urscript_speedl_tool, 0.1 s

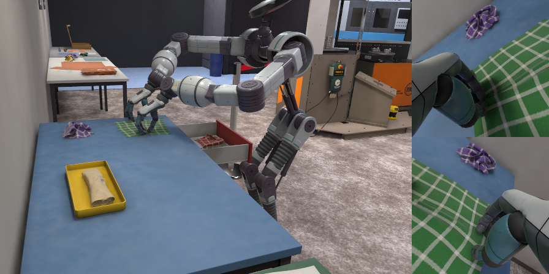R -361 563 1911, -2 100 1, -92 -1 -39, 27, tips 22 36 152, 30 84 154, 6 85 154. L -275 566 1705, 0 100 -1, 92 1 40, 4, tips 23 -49 149, 29 -73 152, 6 -76 152. Base. Camera 1433, 1 33 94, 100 -4 0

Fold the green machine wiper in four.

speedl(in_tool([0.000, 0.000, 0.000, 0.00, 0.00, 0.00]), a=5) # right
rq_move(167) # right
set_thumb([-0.004, -0.014, -0.001]) # right
set_index([0.000, 0.010, 0.000]) # right
set_middle([0.000, 0.000, 0.000]) # right
speedl(in_tool([0.000, 0.000, 0.000, 0.00, 0.00, 0.00]), a=5) # left
rq_move(225) # left
set_thumb([0.000, 0.000, 0.000]) # left
set_index([0.000, 0.000, 0.000]) # left
set_middle([0.000, 0.000, 0.000]) # left
set_base([0.000, 0.000, 0.00])
